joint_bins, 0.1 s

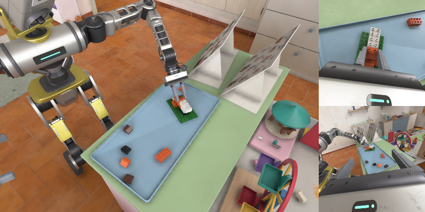R joints 44 48 -5 89 -53 89 -51, 456 -239 343, 10 98 -17, 99 -10 3, 110. L joints 77 96 -101 115 -106 24 10, 431 405 72, 67 -20 -72, -28 -96 0, 30. Torso joints 320. Base. Camera 856 -93 774, -49 42 -76, 65 76 0

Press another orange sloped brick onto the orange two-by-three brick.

128 128 128 128 128 128 128 255 128 128 128 128 128 128 128 48 128 128 128 128
